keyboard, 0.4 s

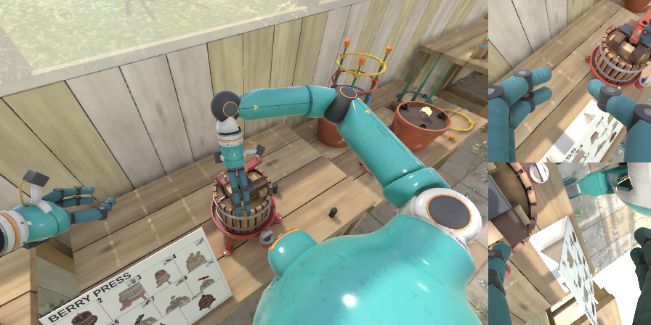R -25 528 347, 9 91 -41, 22 -42 -88, 126, tips 0 -73 146, 12 74 146, -12 74 146. L -314 413 259, 22 64 74, 96 1 -29, 37, tips 0 28 145, 12 -26 146, -12 -26 146. Base. Camera 905, -1 75 66, 100 1 0

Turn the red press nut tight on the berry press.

R> a17 f2 w63 thumb 0 -1 0
